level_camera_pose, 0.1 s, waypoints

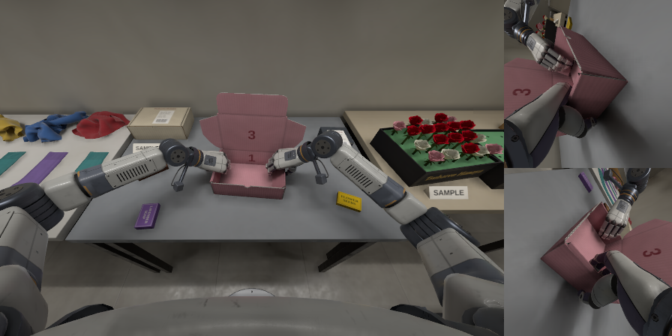R 112 527 421, -1 96 27, -100 -3 5, 44, tips 15 23 124, 21 87 126, 4 78 126, -13 71 122, -28 69 109. L -126 542 448, 4 86 51, -99 -1 11, 3, tips 16 -33 124, 21 -51 124, 4 -51 124, -12 -52 120, -26 -50 108. Base. Head 0 50. Camera 562, 0 76 65, 100 0 0
R528632355499596527400497505044t500500500i500500500m500500500r500500500l500500500 L469636362504586551401499511003t500500500i500500500m500500500r500500500l500500500 B500500500 E500500

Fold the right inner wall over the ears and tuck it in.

R528633356502597524400501506044t500501500i500501500r500499500l500497500 L469638362504586550401499511000t504462480i498517492m501512493r500502499l501502499 B500499500 E499500
